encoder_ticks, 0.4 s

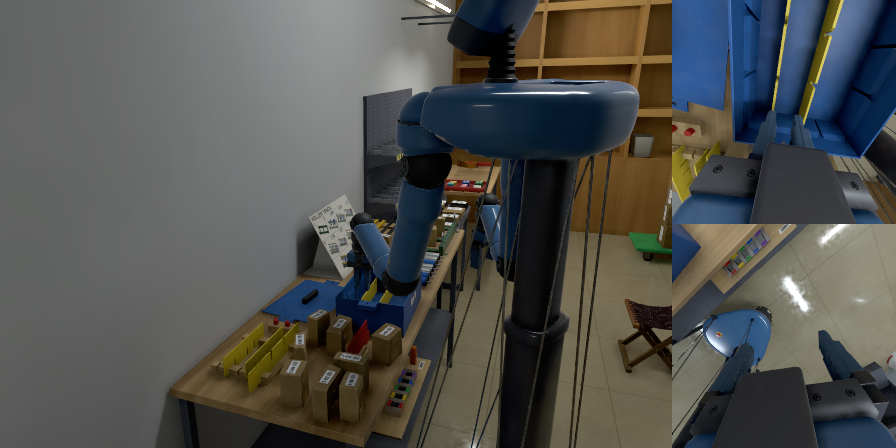R joints 42 -12 130 0 -113 -43, 285 -402 1017, 6 -5 -100, 0 -100 5, 94. L joints -25 15 94 0 -109 -37, 480 27 992, 0 -1 -100, -89 -46 0, 24. Torso joints 824. Base. Camera -623 1128 1700, 71 -64 -30, -67 -74 -2
2530,1913,3522,2048,759,1563,94,1762,2218,3119,2052,811,1625,24,824,0,0,2048

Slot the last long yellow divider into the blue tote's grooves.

2529,1913,3523,2047,759,1564,94,1908,2159,3199,2048,787,1472,24,824,0,0,2048
